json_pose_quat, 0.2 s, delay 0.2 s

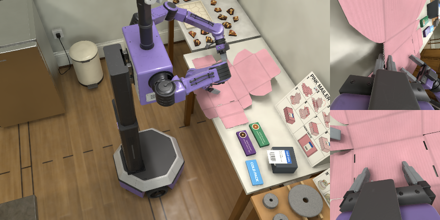R 460 24 23, 73 1 -68, 1 -100 0, 94. L 585 156 55, 7 -72 -69, -58 -60 56, 13. Base. Camera -202 -1156 1626, 16 56 -82, 96 -29 -1
{"right": {"position": [0.460, 0.024, 0.023], "rotation": [0.003, -0.918, -0.006, -0.397], "gripper": 0.094}, "left": {"position": [0.585, 0.156, 0.055], "rotation": [0.363, 0.881, -0.266, 0.147], "gripper": 0.013}, "base": [0.000, 0.000, 0.000]}

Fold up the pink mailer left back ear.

{"right": {"position": [0.459, 0.022, 0.010], "rotation": [0.002, -0.924, -0.006, -0.382]}, "left": {"position": [0.560, 0.162, 0.064], "rotation": [0.332, 0.748, -0.465, 0.339], "gripper": 0.009}, "base": [0.000, 0.000, -0.001]}
